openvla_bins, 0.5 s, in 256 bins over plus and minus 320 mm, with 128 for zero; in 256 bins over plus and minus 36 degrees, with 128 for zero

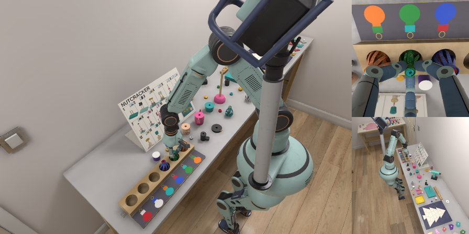R -10 171 1096, 7 71 70, -95 27 -18, 17, tips 0 -16 147, 14 8 147, -15 9 146. Base. Camera 970, -6 -71 -70

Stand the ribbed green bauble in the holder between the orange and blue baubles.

128 128 128 128 128 128 57 128 124 128 131 130 128 125 130 128 128 128 128
